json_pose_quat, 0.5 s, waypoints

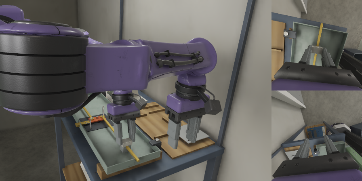R 440 -433 174, 0 0 -100, -100 0 0, 51. L 376 -245 79, 0 -21 -98, -100 0 0, 35. Base. Camera 93 -778 483, 47 80 -36, 87 -49 5
{"right": {"position": [0.440, -0.433, 0.174], "rotation": [0.001, -0.706, 0.708, 0.000], "gripper": 0.051}, "left": {"position": [0.376, -0.245, 0.079], "rotation": [0.074, 0.703, -0.703, 0.076], "gripper": 0.035}, "base": [0.000, 0.000, 0.000]}

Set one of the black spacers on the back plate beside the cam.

{"left": {"rotation": [0.074, 0.703, -0.703, 0.071], "gripper": 0.046}}
